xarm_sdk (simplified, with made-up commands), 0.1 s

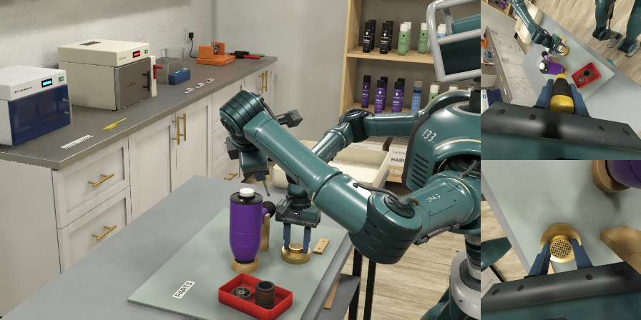R 420 -99 864, 0 0 -100, 100 -8 0, 40. L 436 256 1209, 3 -71 -71, -31 66 -68, 29. Base. Camera 149 1352 1622, 27 -90 -33, -96 -29 2
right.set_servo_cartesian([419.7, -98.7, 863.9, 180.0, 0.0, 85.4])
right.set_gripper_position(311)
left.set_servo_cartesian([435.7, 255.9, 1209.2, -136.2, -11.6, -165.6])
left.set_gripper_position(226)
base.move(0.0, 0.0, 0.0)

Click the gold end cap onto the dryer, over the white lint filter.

right.set_servo_cartesian([420.4, -99.4, 870.0, 179.8, 0.0, 85.3])
right.set_gripper_position(239)
left.set_servo_cartesian([436.2, 255.9, 1209.2, -136.1, -11.7, -165.6])
left.set_gripper_position(8)
base.move(0.0, 0.1, 0.0)
